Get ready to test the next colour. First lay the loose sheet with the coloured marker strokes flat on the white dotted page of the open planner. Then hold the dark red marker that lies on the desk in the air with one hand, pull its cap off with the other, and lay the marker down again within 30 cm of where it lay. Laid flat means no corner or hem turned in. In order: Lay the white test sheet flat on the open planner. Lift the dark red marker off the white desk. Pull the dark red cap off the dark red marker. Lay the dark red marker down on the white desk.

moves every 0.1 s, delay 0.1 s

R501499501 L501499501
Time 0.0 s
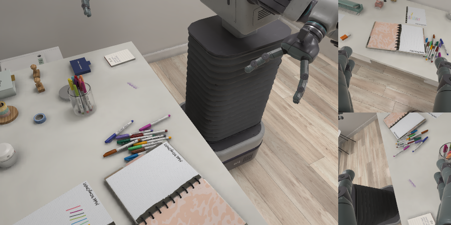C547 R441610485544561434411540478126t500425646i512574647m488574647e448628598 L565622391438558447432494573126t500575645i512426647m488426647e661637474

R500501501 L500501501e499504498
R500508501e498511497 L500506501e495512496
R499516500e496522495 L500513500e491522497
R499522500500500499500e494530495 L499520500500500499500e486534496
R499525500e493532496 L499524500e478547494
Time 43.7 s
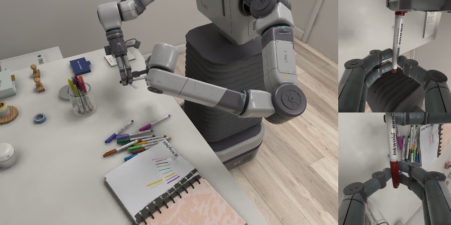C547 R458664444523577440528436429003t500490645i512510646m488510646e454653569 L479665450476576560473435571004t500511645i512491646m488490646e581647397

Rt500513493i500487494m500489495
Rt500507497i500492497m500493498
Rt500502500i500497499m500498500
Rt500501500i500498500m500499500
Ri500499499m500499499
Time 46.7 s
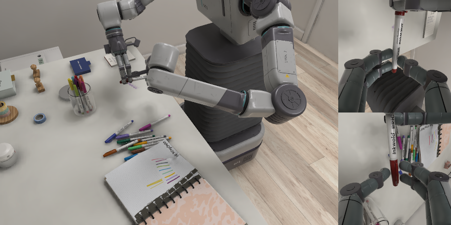C547 R457663445523577440528436429012t500485646i512514647m488515647e453653570 L479665450476576560473435571004t500511644i512491646m488490646e581647397

Rt500505500i500494500m500494500
Rt500500499i500499500m500497500
Rt500509496i500493497m500493497 Lt500478488i500519491m500518491
Rt500518491i500487493m500487494
Rt500524487i500482491m500483491
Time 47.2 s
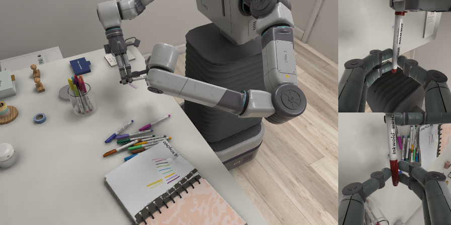C547 R457663445523577440528436429007t500487646i512512647m488511647e453653570 L479665450476576560473435571004t500511644i512491646m488490646e581647397

hold
Rt500523488i500482492m500483492
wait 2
R499498501 L501499501
R498498501 L502499501
R497498500 L503498502
R495498500
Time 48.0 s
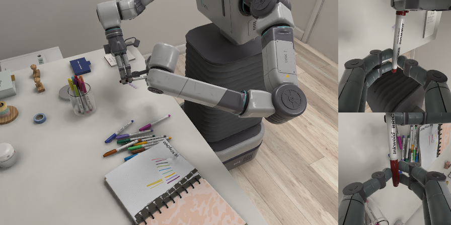C547 R457663445523577440528436429005t500489645i512511646m488511646e453653570 L479665450476576560473435571004t500512644i512491646m488490646e581647397

R492498500 L504499503
R491498499 L505499503
R493498498 L505499503
R492498498 L505499503
R491498498 L505499503
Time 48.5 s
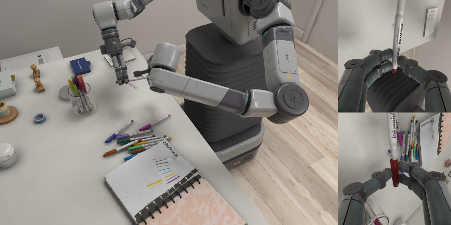C547 R453663444523577440528436429005t500489645i512511646m488511646e453652568 L480665451476576560473436571004t500511644i512491646m488490646e582646396

R491497498 L505498503
R492497498 L505498503
R493498498 L504498502
R496498499 L503499501
hold
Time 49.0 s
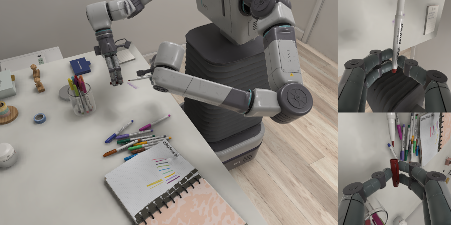C547 R449663442523577440528436429005t500489645i512511646m488511646e453650566 L483665452476576560473435571004t500511644i512491646m488490646e585645396

hold
hold
R502500504502500501500 L504499496498500499500
R504502506505500502500 L508501488495501498500
R507504508507499503500 L513503480492502498500
R509506510509498504500 L517504474490502497500
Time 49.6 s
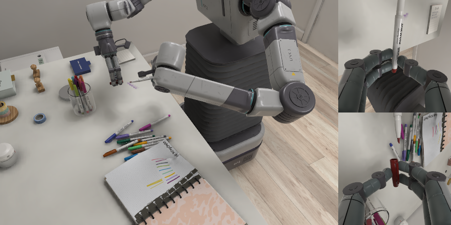C547 R449664443522579443529439426005t500489645i512511646m488511646e452649566 L484665449478579558472438573004t500511644i512491646m488490646e586644395

R511509511512498505500 L520506468487502496500
R513510511514498506500 L521508465485503496500
R514513508515498507500 L520511468484504495500
R514516505515498507500 L518514473484503494500
R513517502516499507500 L516516478484503495500
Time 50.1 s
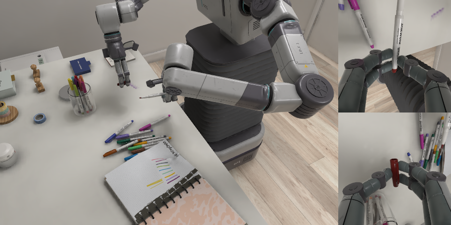C547 R455670448515592463537460416005t500489645i512511646m488511646e452645562 L495670431486592538473460587004t500511644i512491646m488490646e594634393

R513518501516499506500 L514517481484503495500
R514520499515498506500 L514519482483504495500
R513522499514498506500 L513520484484503495500
R511522499512498506500 L511521488486502496500
R508521500509499505500 L508520491490502497500
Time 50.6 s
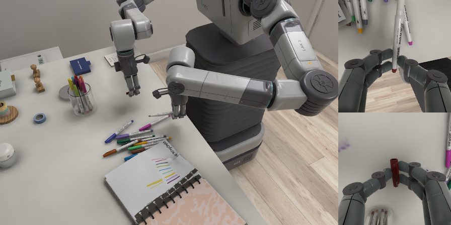C547 R461682448505599491542490410005t500489645i512511646m488511646e456641549 L503682419497599510476490596004t500511644i512491646m488490646e596631392

R505518501 L505518496494502498500
R502514501501500501500 L501514499
R501512501e502501498 L500512501
R501509501 L501509501
R500504501 L501505501
